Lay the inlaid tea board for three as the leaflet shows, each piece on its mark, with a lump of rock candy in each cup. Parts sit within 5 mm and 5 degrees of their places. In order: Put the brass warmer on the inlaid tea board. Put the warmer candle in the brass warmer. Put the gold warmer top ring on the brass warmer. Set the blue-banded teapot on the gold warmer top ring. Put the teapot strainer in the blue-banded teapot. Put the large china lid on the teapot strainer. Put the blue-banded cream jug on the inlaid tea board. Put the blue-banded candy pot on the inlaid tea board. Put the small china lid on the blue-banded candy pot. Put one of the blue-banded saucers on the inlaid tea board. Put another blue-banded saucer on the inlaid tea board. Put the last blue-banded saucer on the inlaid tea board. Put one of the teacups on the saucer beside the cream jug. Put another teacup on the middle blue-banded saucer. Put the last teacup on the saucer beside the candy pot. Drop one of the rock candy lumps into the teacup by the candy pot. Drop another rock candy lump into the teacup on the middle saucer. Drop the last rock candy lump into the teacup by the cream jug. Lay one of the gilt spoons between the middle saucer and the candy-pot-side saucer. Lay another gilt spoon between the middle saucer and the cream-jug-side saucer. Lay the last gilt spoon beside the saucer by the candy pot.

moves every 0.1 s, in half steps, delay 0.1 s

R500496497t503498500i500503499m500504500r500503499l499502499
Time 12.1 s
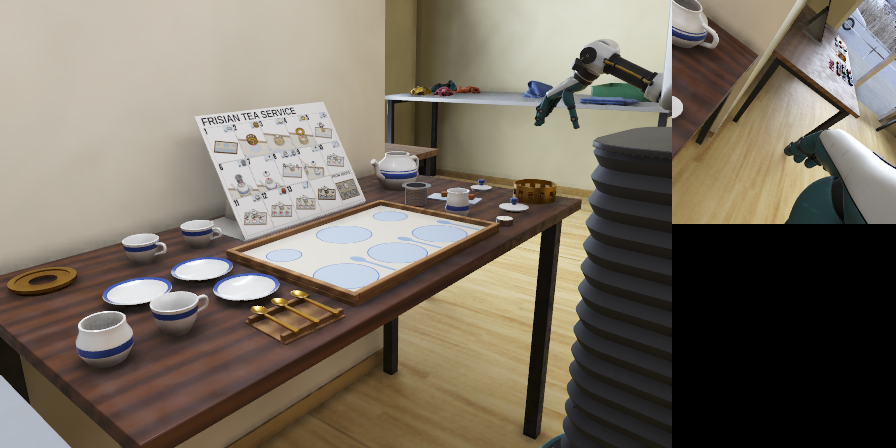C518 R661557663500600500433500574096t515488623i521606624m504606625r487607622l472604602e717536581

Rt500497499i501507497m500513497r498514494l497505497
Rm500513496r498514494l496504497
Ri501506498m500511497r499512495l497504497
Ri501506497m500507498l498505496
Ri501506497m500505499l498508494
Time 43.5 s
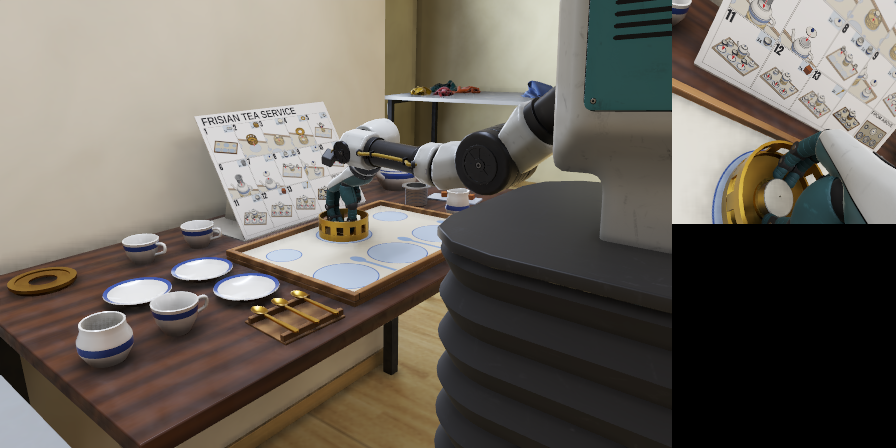C518 R503593542500600501445500583034t515520625i523569626m506569626r490543556l478542551e561542455

hold
Rt500499500m500503500
hold
R500492497m500503500
R500478497
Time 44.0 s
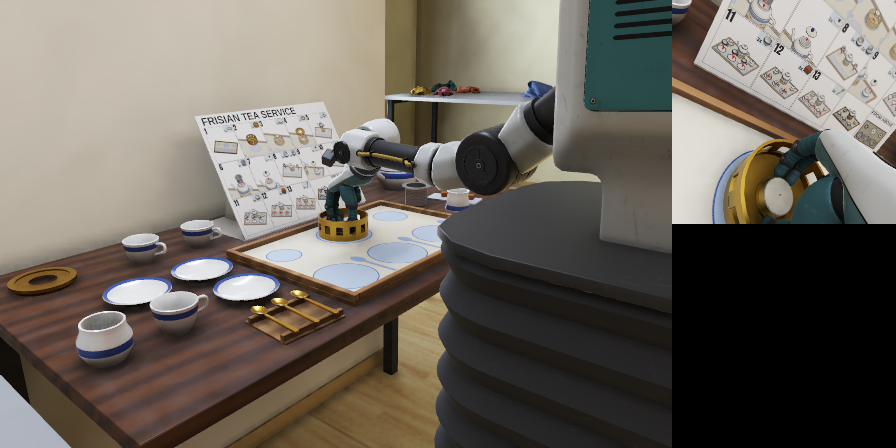C518 R503593542500600501445500584039t515518625i523573626m506572626r490543556l478542551e561542455

R500460497
R500446497t500501500i500501500m500501500r500499502l500499501
R500444497r500500504l500500503
R501462499t500502500r500499504l500499504
Rm500499500r500497504l501497504
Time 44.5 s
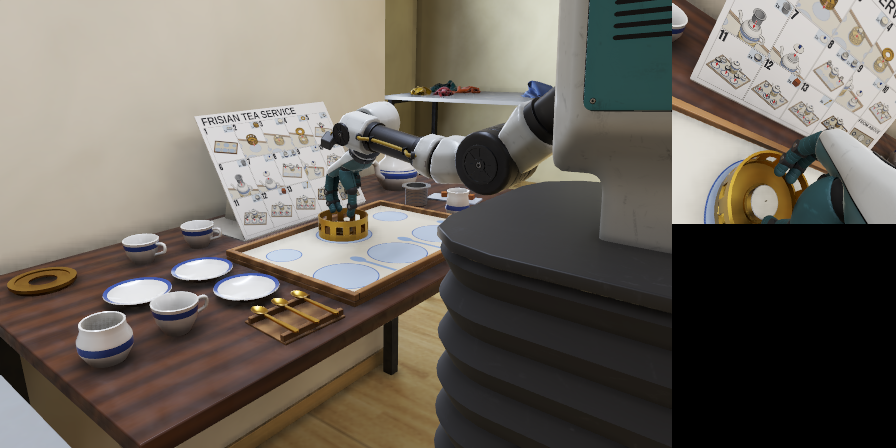C518 R503584542500600501445500584040t515519625i524573626m506574626r490543559l478541553e561542455

Rr500497504l501498505
R500496497r500498504
Rr500500502
R500484497t500492500i500509500m500509500r500500502l500500502
R500466497
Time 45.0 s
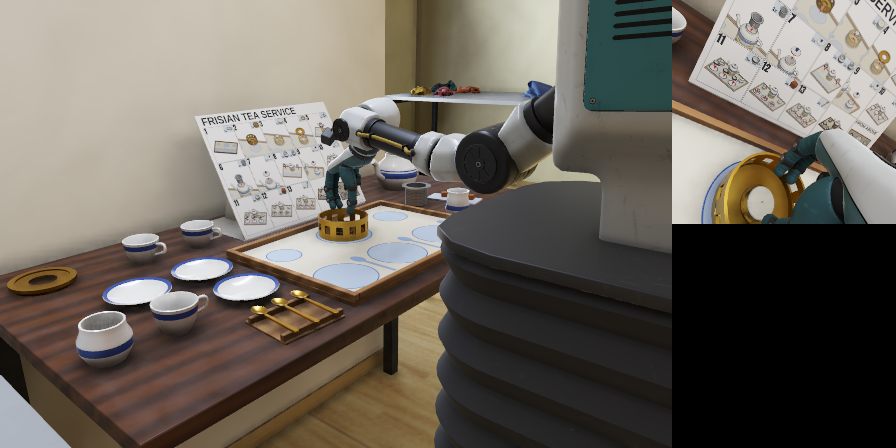C518 R503583542500600500445500583039t515520625i524574626m506573626r490539564l479539559e561541456

R500446497r500501502
R500436497
R502448496
R500470497
hold
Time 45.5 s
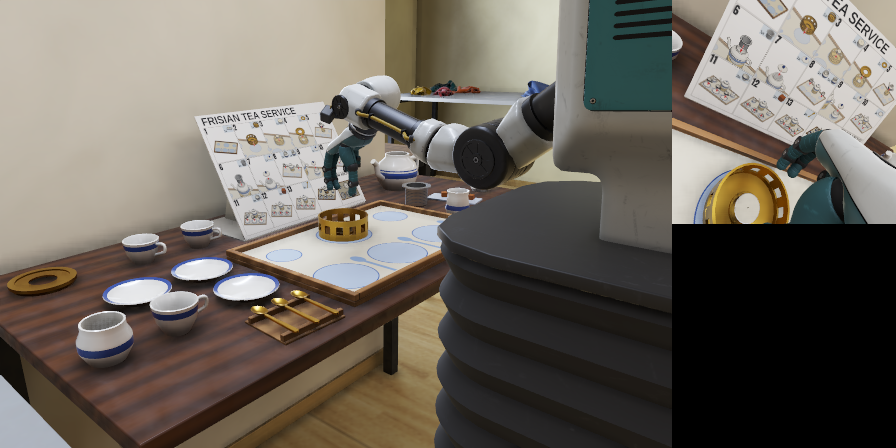C518 R503572542500600501445500583055t515512625i524582626m506582626r490540566l478539560e561540457

hold
hold
hold
B502501506
B506502518
B511503531
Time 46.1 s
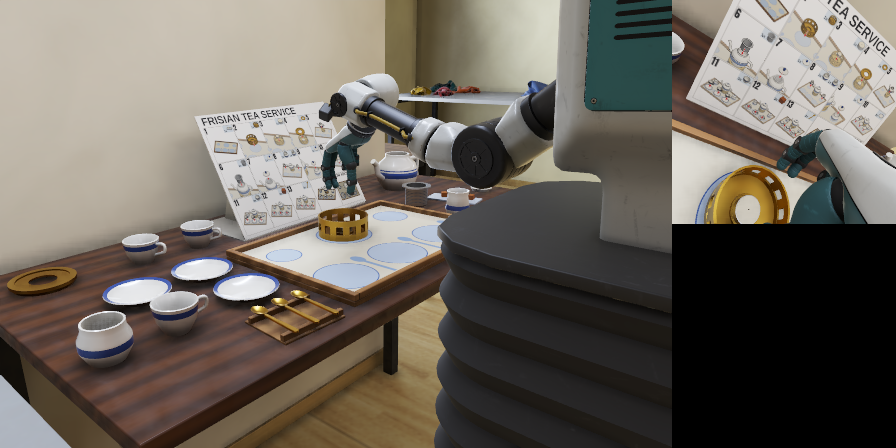C518 R501571541500600500444500583055t515512625i524582626m506582626r490540566l478539560e560540457

B516504543
B520505554
B524506564
B526507571
B528509577
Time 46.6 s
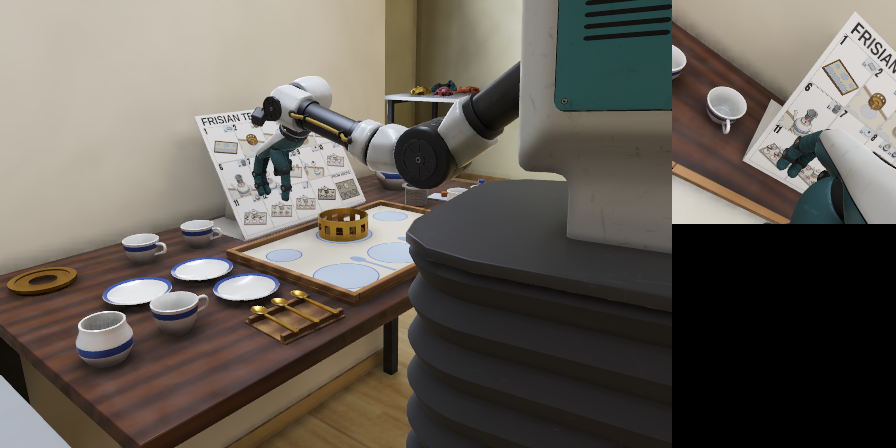C518 R462572530500600500430500571055t515512625i524582626m506582626r490540566l478539560e538539457

B528509581
B529509582
B529509581
B528509578
B526508573
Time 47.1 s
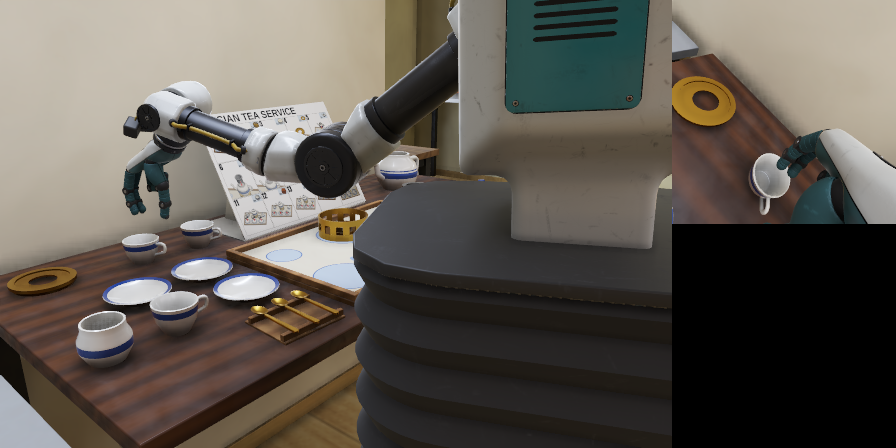C518 R408572497500600500413500549055t515512625i524582626m506582626r490540566l478539560e501540449

B523506564
B520505555
B516504544
B511503533
B507502520
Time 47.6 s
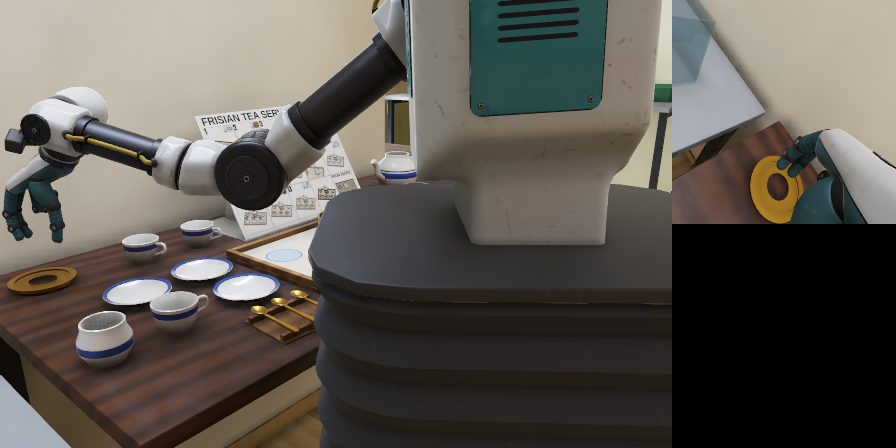C518 R375572466500600501405500530055t515512625i524582626m506582626r490540566l478539560e475540437

hold
hold
hold
hold
hold
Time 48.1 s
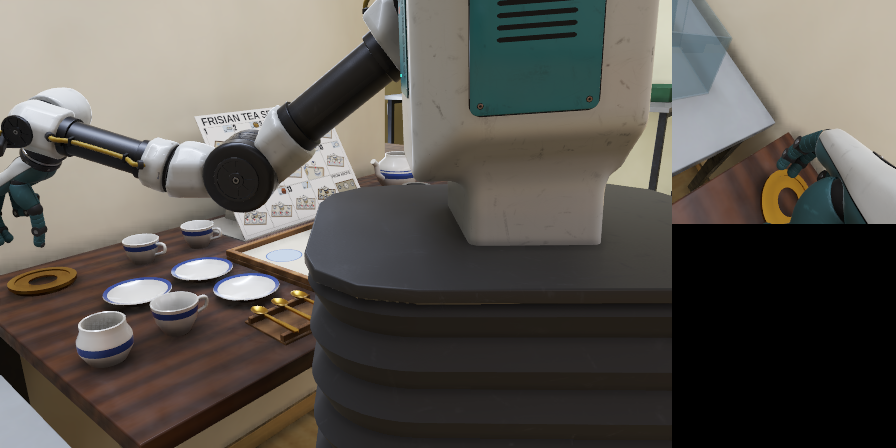C518 R373571462500600500404500528055t515512625i524582626m506582626r490540566l478539560e471540434

hold
hold
hold
R507508519
R508522540500502500500
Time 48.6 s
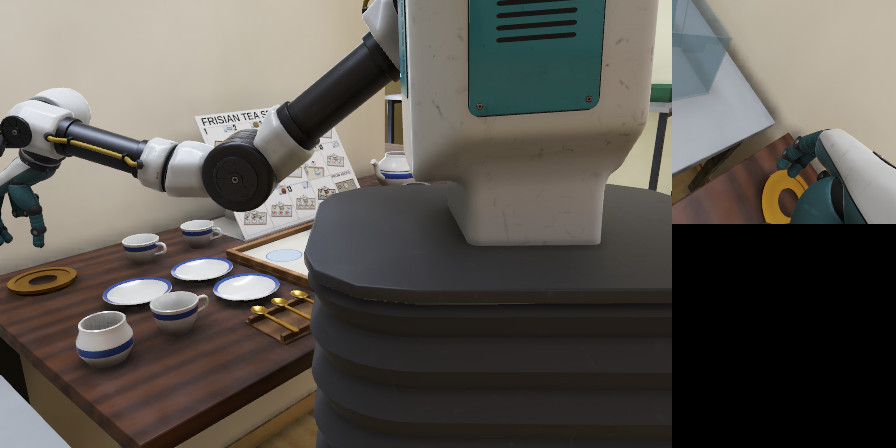C518 R372572462500600500404500528055t515512625i524582626m506582626r490540566l478539560e471540434

R511536564
R511538570500502500500
R511536567500502500500
R510530557
R506516533501502501500
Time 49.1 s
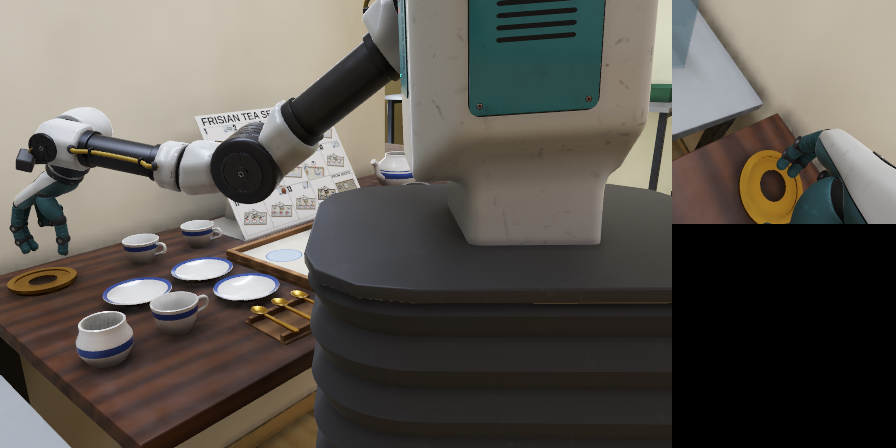C518 R374581477501600500404500530055t515512625i524582626m506582626r490540566l478539560e472539442

R504504513
hold
hold
R503518500
R503542500
R504560502
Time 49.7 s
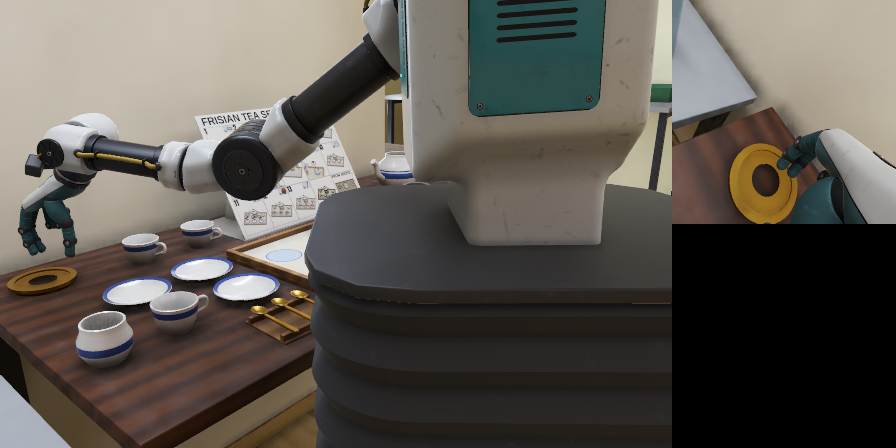C518 R375583480500600501405500530055t515512625i524582626m506582626r490540566l478539560e473538444

R503558500
R503548500
R503536497
R503518497
hold
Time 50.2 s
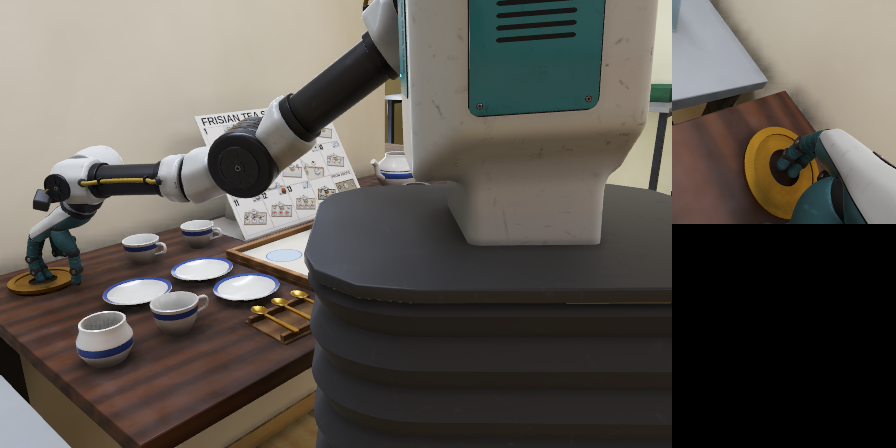C518 R375597481500600501405500530055t515512625i524582626m506582626r490540566l478539560e471537443

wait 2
Rt501499500m501500500
Rt500507500i500495500m500495500
Rt500506500
Ri500495500m500495500
Rt500505500i500495500m500495500
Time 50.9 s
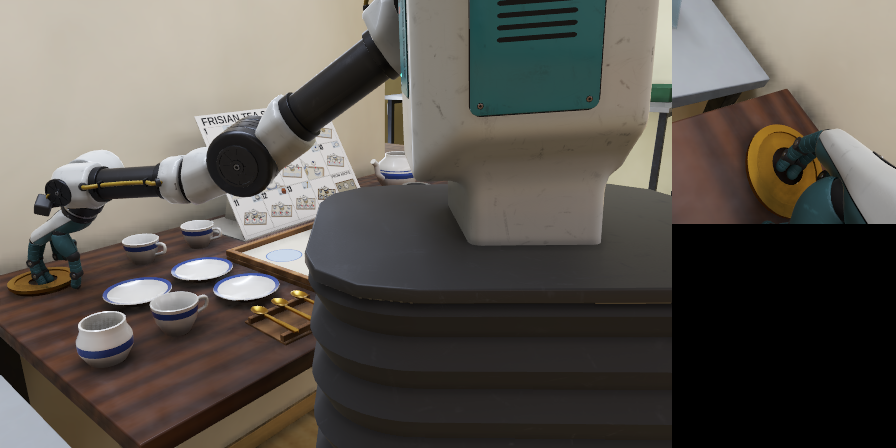C518 R375598481500600501405500530051t515514625i524580626m506580626r490540566l478539560e471536443

Ri500495500m500495500
Rt500505500i500494500m500495500
Rt501505500i500494500m500495500
Rt501506500i500494500m500495500
Rt500507500i500494500m500494500
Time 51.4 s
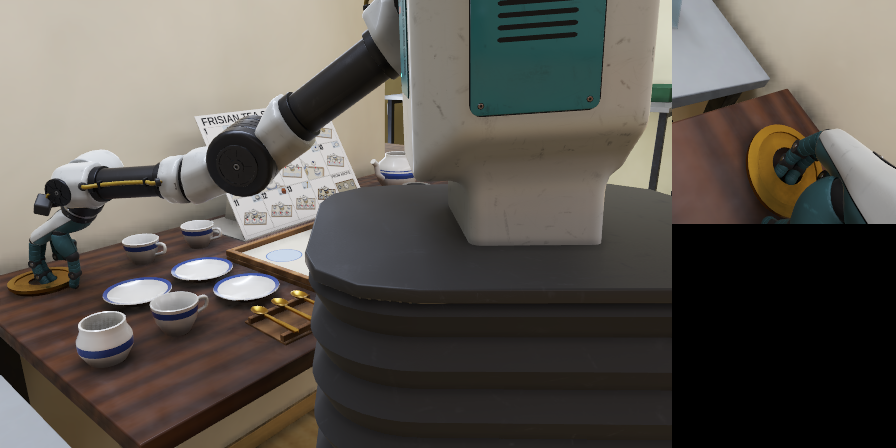C518 R375598481500600501405500530038t515518625i524571626m506572626r490540566l478539560e471536443

Rt500507500i500494500m500494500
Rt500508499m500494499
Rt501511497i500495498m500497498r500500499l501500499
Rt502524493i499490496m500492496r500500497l501500497
Rt504536487i498484494m499486493
